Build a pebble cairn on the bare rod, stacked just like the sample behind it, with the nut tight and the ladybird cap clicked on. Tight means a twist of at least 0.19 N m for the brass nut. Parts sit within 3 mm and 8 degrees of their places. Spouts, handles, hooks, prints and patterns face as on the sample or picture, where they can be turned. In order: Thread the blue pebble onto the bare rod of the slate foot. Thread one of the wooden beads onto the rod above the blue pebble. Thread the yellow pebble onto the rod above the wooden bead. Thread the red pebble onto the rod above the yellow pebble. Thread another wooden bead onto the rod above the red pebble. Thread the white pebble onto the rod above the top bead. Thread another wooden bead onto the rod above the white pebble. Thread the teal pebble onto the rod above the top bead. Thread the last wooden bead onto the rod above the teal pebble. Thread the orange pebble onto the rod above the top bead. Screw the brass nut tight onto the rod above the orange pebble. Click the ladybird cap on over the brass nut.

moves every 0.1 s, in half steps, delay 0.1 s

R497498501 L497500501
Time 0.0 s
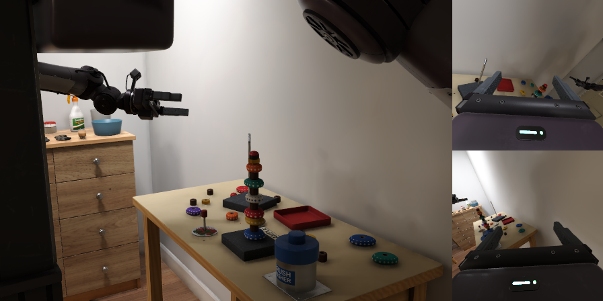C512 R603554386510507599599511489110e528491333 L470533551599507490494457410110e370505491

B501503501
B505510503
B509520507
B513530510
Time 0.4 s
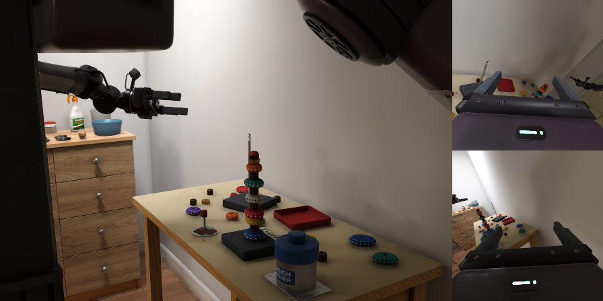C512 R603554391509507599599512490110e528491339 L468533555599507492495458410110e368505495

B517539513
B521546515
B523551517
B525556519
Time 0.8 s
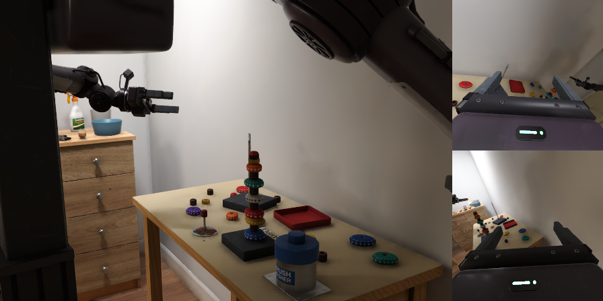C512 R600553421505507600599511495110e528491364 L458534579600507496499457410110e362505513

B526559520
B526560520
B525559520
B525557519
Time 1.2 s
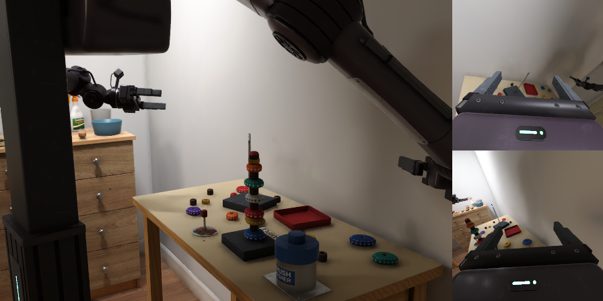C512 R595554460498507600599512501110e526491398 L444534608600507502505457410110e351505536

B524554518
B521548516
B518541514
L500496493 B515533511
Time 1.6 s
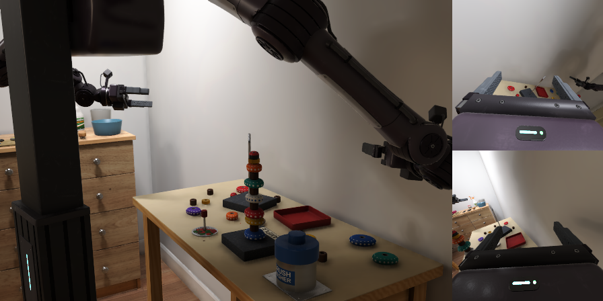C512 R588553492493507600599511506110e523491425 L429534632599507507510457410110e341505555

R501500491 B511524508
B506514505
B502505502
hold
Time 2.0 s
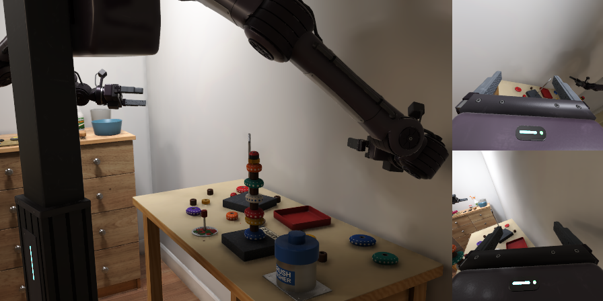C512 R585553502492507599599511507110e522491435 L425534639599507509511457410110e337505561

hold
hold
hold
hold
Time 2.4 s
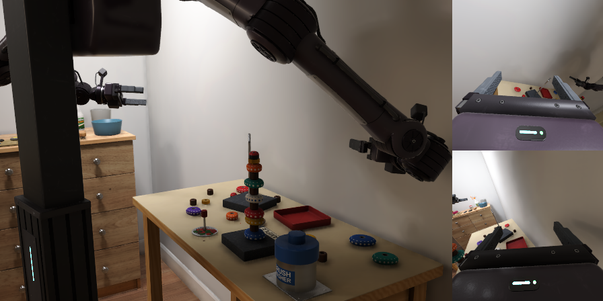C512 R586554500492507599599512507110e522491435 L425533638599507509511457410110e338505561

hold
hold
hold
hold
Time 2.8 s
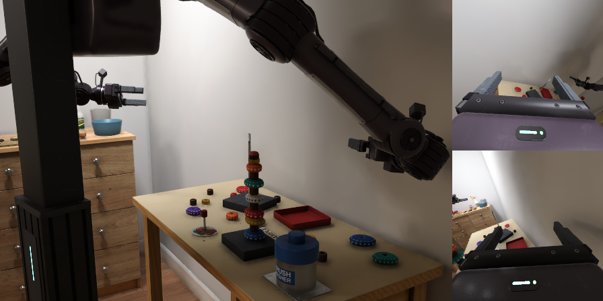C512 R586553501492507599599512507110e522491435 L425533639599507509511457410110e338505561

R498500499 L498500499
R497510501e502512501 L497512501e501512503
R497526501e500528500 L497528501e501530503
R497538501e501542503 L497540501e502540501
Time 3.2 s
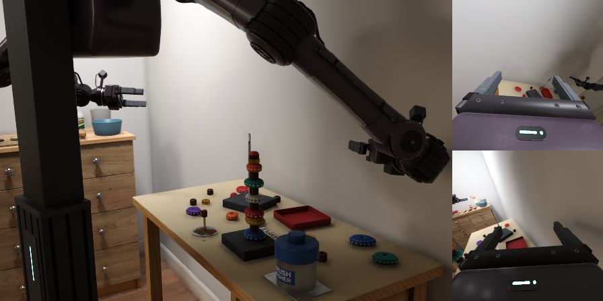C512 R586557501492507599599512507110e522494435 L425537639599507509511457410110e338508561

R498544499e501546506 L498546499e501540503
R498544499e501544506 L498544499e501540503
R498534499e499538497 L498534499e500540500
R498518499e500522493 L498518499e499530497
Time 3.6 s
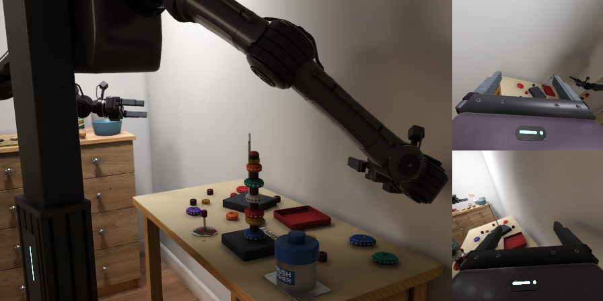C512 R586566501492507599599512507110e522504436 L425546639599507509511457410110e338517561

hold
hold
R496498500
hold
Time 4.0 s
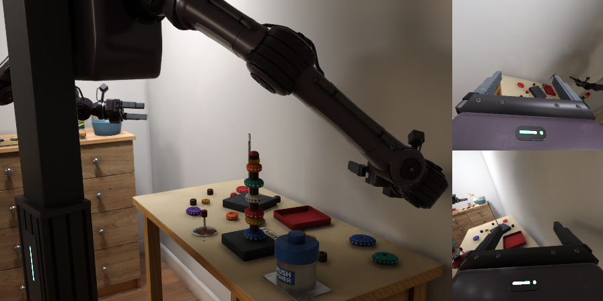C512 R586567501492507599599512507110e522505435 L425547638599507509511457410110e338518561

R497498501500500500472 L497500501500500500469
R497504501497502498500 L504506500502498504500
R496516502492504498500 L517514499505496508500
R494530506483508497500 L538526500508496514500
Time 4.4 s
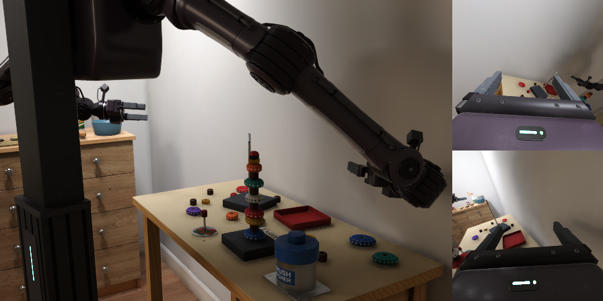C512 R586570501494512599599511505087e522504434 L428549639599511511515460410094e338519560

R493544507475512494500 L556540501511494523500
R492550509471514494500 L567548501514492530500
R491556511468514495500 L571552499513490532500
R492556509467514496500 L573552500512492533500
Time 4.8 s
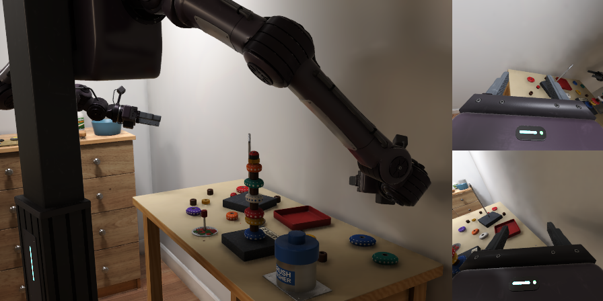C512 R585580503504531595600507494082e521500430 L442559639594529518526472407079e342523561

R490556508466514498500 L573554500511492535500e533528518
R489556507466514498500 L573554500511494535500e541530525
R489556507465514500500 L574554498510496534500e546530533
R490560508467512501500 L571554499507496535500
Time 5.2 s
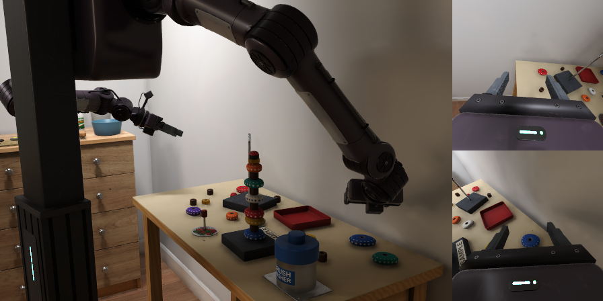C512 R582594505515557581598502481082e522497429 L461572639581553525535490407079e350529567

R491566511471512501500 L568552500505496534500
R494558513478508501500 L555542499506498529500
R498544511488504500500 L537530497504500521500
R499526506 L520516498501500510500
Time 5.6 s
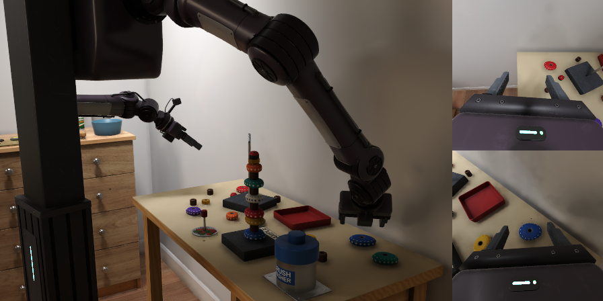C512 R582606508518567572597500476082e522502433 L472580639570566528537500407079e360533575

hold
R497498501500500500500 L497498498500500500500
hold
R497498501 L497500501
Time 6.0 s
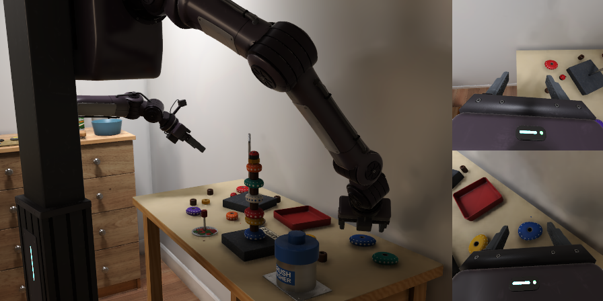C512 R582607508518567572597500476082e522503434 L473581639569567528538500407079e361534575

hold
hold
R496496500 L494500501
hold
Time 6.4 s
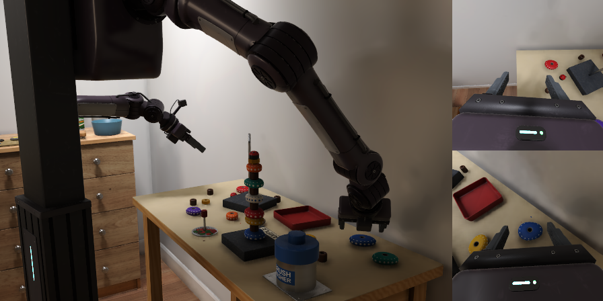C512 R582607508518567572597500476082e522503434 L473581639569567528538500407079e361534575

hold
hold
hold
R503508507
R507520511
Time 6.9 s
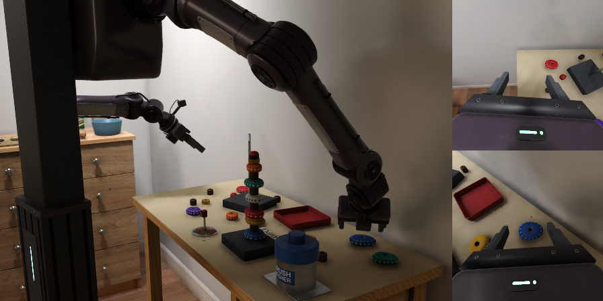C512 R582607508518567572597500476082e522504434 L473581639569567528538500407079e361534575

R507528511
R505530508
R500526504
R497520501
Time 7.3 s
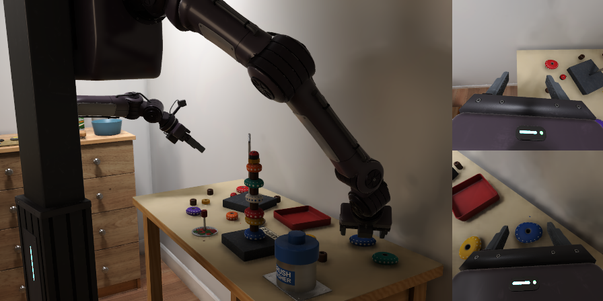C512 R584614510518567572597500476082e522510440 L473581639569567528538500407079e361534575

R498510499
hold
hold
R498498499500500500460
R498498499500500500460
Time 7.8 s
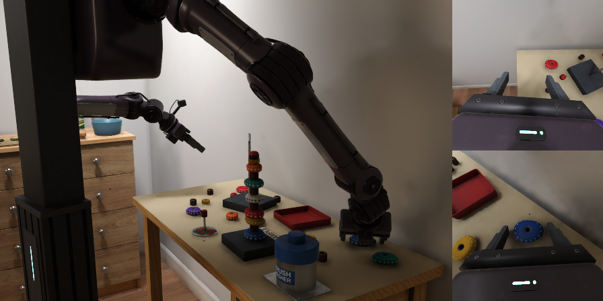C512 R584616510518567572597500476082e522511441 L473581639569567528538500407079e361534575

R497496501500500500460
R497496501500500500460
R498498499500500500460
R498498499500500500490
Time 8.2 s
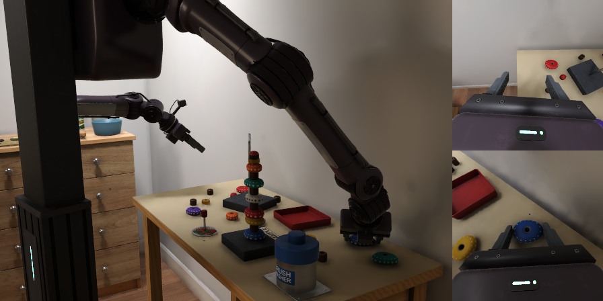C512 R584616510518567572597500476064e522511442 L473581639569567528538500407079e361534575

R497498501500500500490
R497498501500500500490
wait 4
R498480499500504500500 L490498508
R497458501500510500500 L481498519
R491434511499514497500 L471498529e497496512
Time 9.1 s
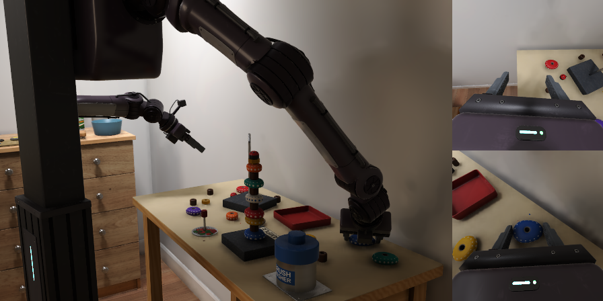C512 R584614510519567572596500474064e522508438 L472581640569567528538500407079e361533576

R476418523501516498500 L464500536e497494512
R460420541500514500500 L468500532e496494514
R448432557500510500500 L476500523e497494512
R443438566502508501500 L487500513e500498507
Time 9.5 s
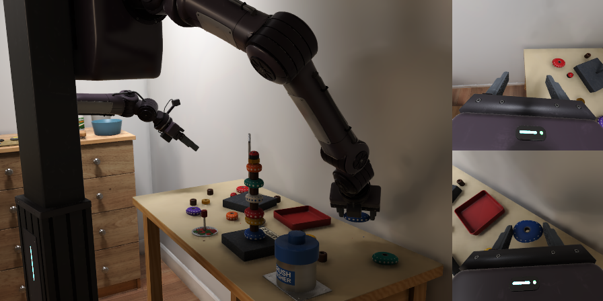C512 R578598517527567569593500463064e522496429 L465581647569567528538500407079e359532578

R443440566503506499500
R440442564501506498500
R440442564500506500500
R440442564502506501500
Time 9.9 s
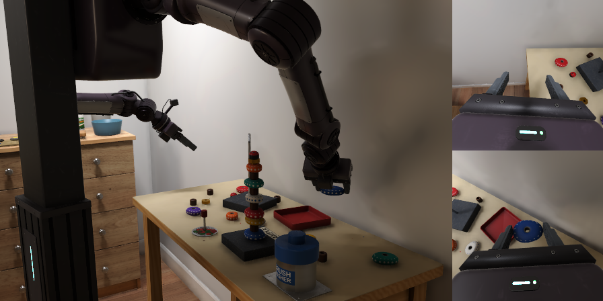C512 R565585532532567567591499458064e523493427 L465581648569567528538500407079e359532578

R439442566502508501500
R440442564500508500500
R441442565500506500500
R441442565500506500500
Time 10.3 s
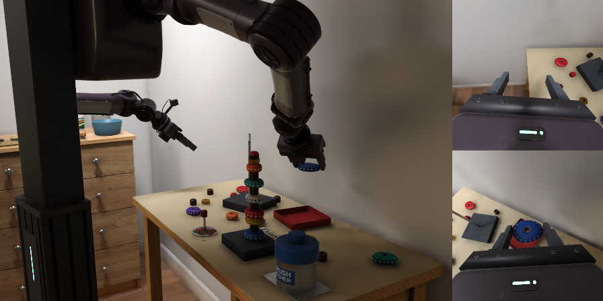C512 R552573546535567565588500453064e523497430 L465581648569567528538500407079e359532578

R441442565501506498500
R441442562503506499500
R441444562502508501500
R439446566500508500500
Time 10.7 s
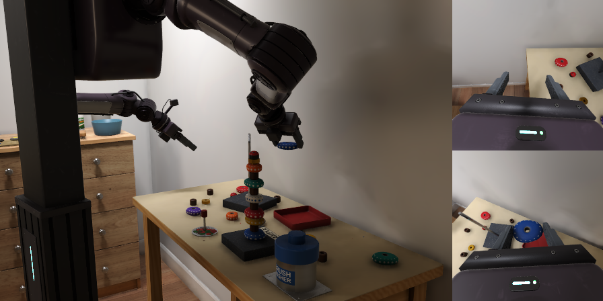C512 R540560560539567564586500448064e522509438 L465581648569567528538500407079e359532578

R439450566500510500500
R444460560500512500500
R450472551500512500500
R463486538500510500500
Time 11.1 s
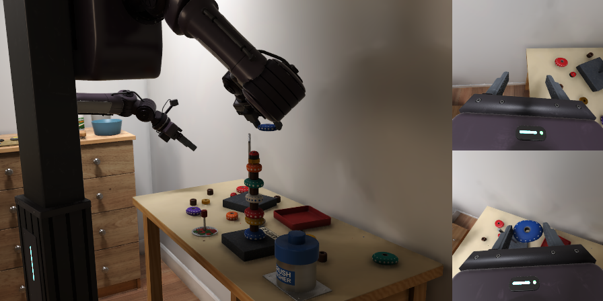C512 R526550576544567559580500440064e521521455 L464581648569567528538500407079e359532578

R471496529500508500500
R468504532502510501500
R466512536503510499500
R473520528501506498500 L499498497
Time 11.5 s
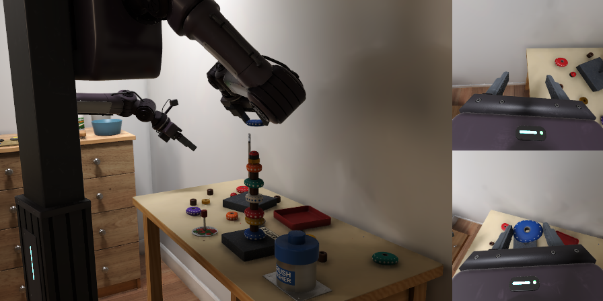C512 R520551583548567557576500435064e527518469 L464581648569567528538500407079e359532578

R482522517500502500500
R488514504
hold
hold
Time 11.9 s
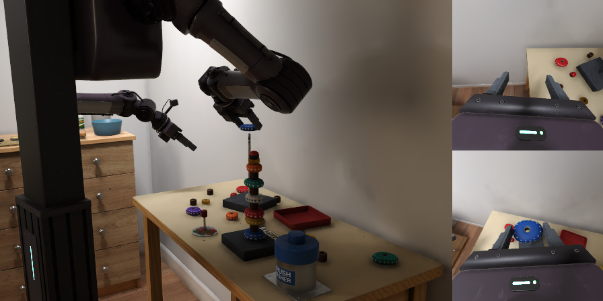C512 R516554587549567556575500434064e528517474 L464581648569567528538500407079e359532578

hold
R501500498500502500500
hold
L499498497
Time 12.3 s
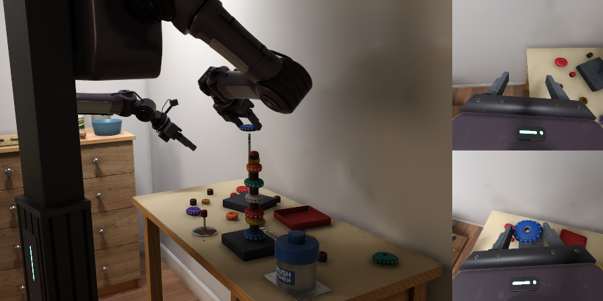C512 R517555587550567555574500433064e528517474 L464581648569567528538500407079e359532578

L500496496
hold
L500498496
hold
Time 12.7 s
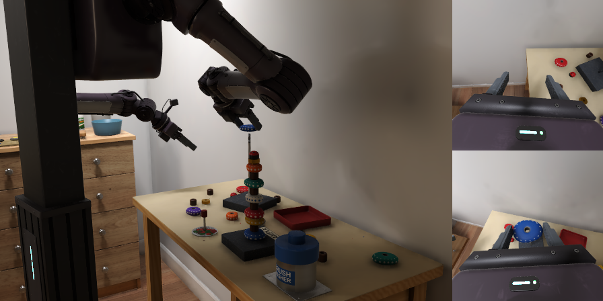C512 R517555586550567555574500433064e528517474 L465581648569567528538500407079e359532578

hold
R499506497
R498514496
R499516497
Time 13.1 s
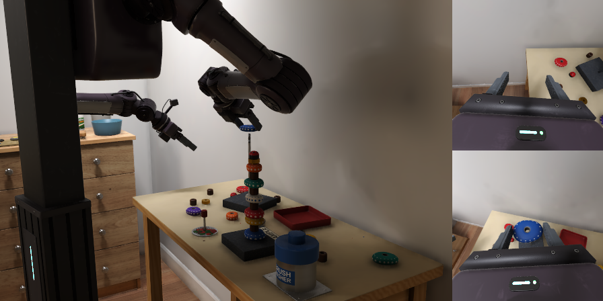C512 R516556586550567555574500433064e529516475 L465581648569567528538500407079e359532578

R499512497
R497510498
hold
hold
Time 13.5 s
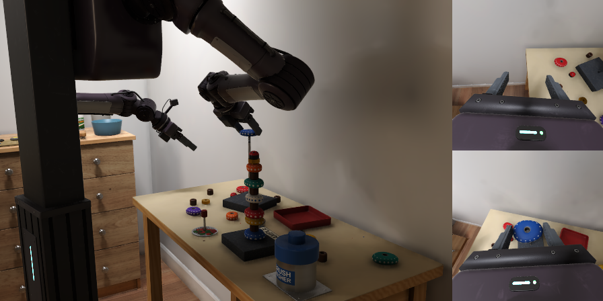C512 R517559586550567555574500433064e530515475 L465581648569567528538500407079e359532578

R498496499
hold
R498500499
R498512499
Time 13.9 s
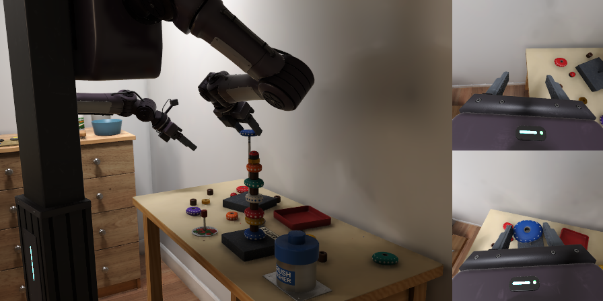C512 R517559586550567555574500433064e530515475 L465581648569567528538500407079e359532578

R498528499
R498550499
R498570499
R498584499e497502524
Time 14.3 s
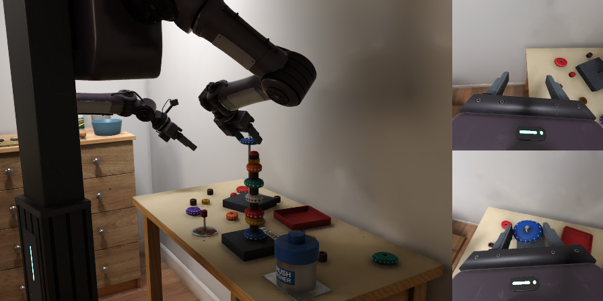C512 R517570586550567555574500433064e532513479 L465581648569567528538500407079e359532578

R498588499e488512523
R497590498
R497590498
R497588498
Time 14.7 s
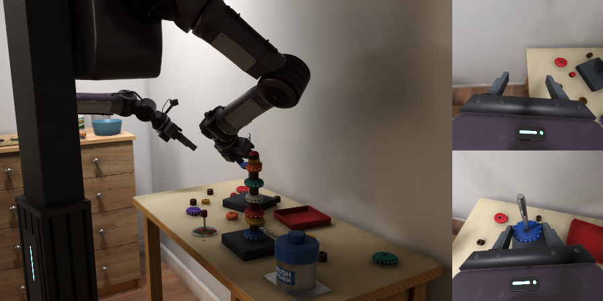C512 R517590587550567555574500433064e528516484 L465581648569567528538500407079e359532578

R498584496
R498572496
R499556497
R499538497
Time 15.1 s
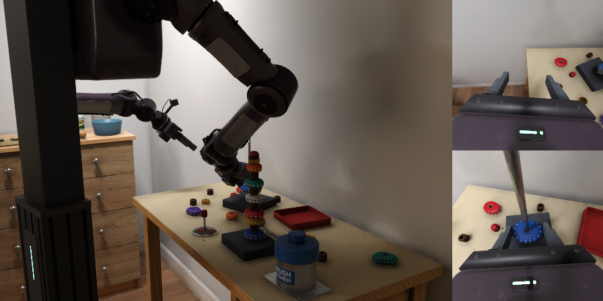C512 R517608587550567555574500433064e523521489 L465581648569567528538500407079e359532578

R498524496500500500519
R498512496
R499502497
hold
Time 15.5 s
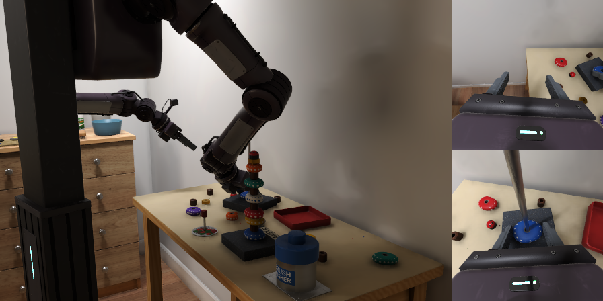C512 R517610587550566555574500433064e521522490 L464581648569567528538500407079e359532578

hold
hold
hold
hold
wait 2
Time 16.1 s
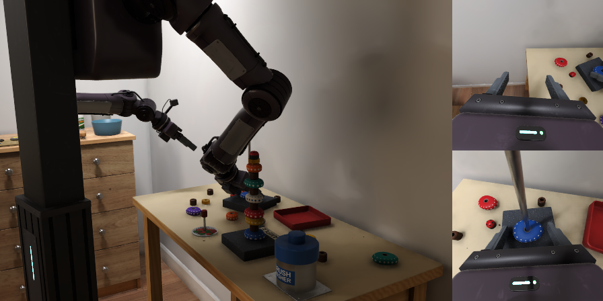C512 R517610586550567555574500433083e521523490 L465581648569567528538500407079e359532578

R502498497
hold
hold
hold
R490488487 L515498502
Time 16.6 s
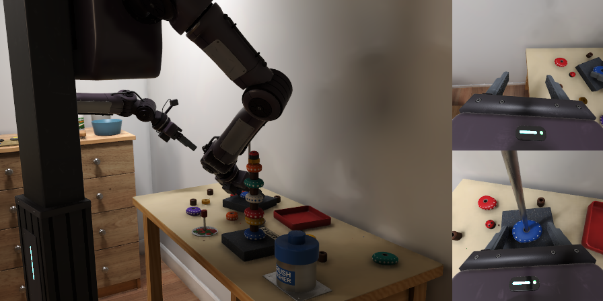C512 R517610586550567555574500433083e521522490 L465581648569567528538500407079e359532578

R481476474 L534498509
R475464464500498500500 L559498518
R477454458499498502500 L578498522e571518537
R497452456495494504500 L583498525e578516537
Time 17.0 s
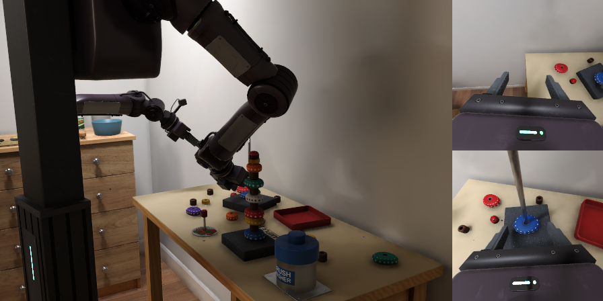C512 R512602579549567556575500434083e526519485 L477581652569567528538500407079e369534584

R523450455494488506460 L578498522e575508534
R546444456491484506460 L561496516e560502525
R559442454489482507460 L540496508500500500500
R563442454488480509500 L517496503
